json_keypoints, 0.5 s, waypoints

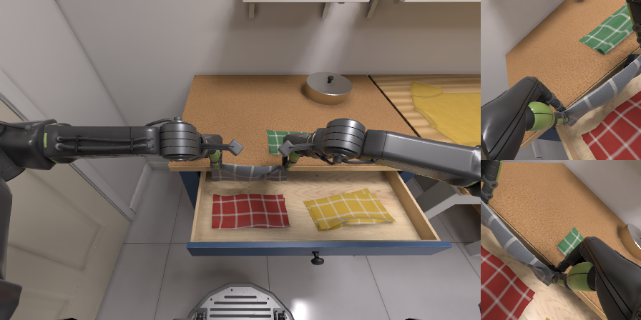R 462 -135 852, -2 8 -100, 97 25 0, 0, tips 14 40 126, 17 55 127, 7 45 63, -10 43 56, -22 42 51. L 460 65 853, -1 -9 -100, -99 17 -1, 0, tips 14 -42 126, 16 -57 127, 7 -45 63, -10 -43 56, -22 -42 51. Base. Head 0 50. Camera 99 -1 1307, 64 0 -77, 0 -100 0
{"right": {"points": [464.5, -144.9, 971.7, 452.5, -137.5, 852.1, 471.9, -132.6, 852.1], "thumb": [14.5, 40.1, 126.0], "index": [17.1, 55.1, 126.7], "middle": [6.5, 45.1, 62.5], "ring": [-10.4, 42.6, 55.9], "little": [-21.9, 42.0, 51.0]}, "left": {"points": [461.2, 75.0, 973.0, 450.3, 66.4, 853.4, 470.1, 63.0, 853.5], "thumb": [13.8, -42.5, 125.5], "index": [15.7, -56.5, 126.7], "middle": [6.5, -45.1, 63.0], "ring": [-10.4, -42.6, 56.1], "little": [-21.8, -41.6, 51.2]}, "base": [0.0, 0.0, 0.000], "head": [0.001, 0.873]}

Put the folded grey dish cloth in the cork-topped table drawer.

{"right": {"points": [440.5, -153.1, 887.0, 428.7, -146.2, 767.4, 447.8, -140.3, 767.5], "thumb": [16.7, 58.8, 119.9], "index": [19.1, 38.4, 120.5], "middle": [6.5, 45.2, 62.4], "ring": [-10.7, 42.7, 55.7], "little": [-21.3, 41.3, 51.3]}, "left": {"points": [435.0, 66.4, 890.0, 423.9, 57.7, 770.4, 443.6, 54.1, 770.5], "thumb": [16.0, -58.4, 120.3], "index": [18.1, -40.9, 121.3], "middle": [6.5, -45.1, 62.9], "ring": [-10.6, -43.0, 55.8], "little": [-21.4, -41.6, 51.3]}}
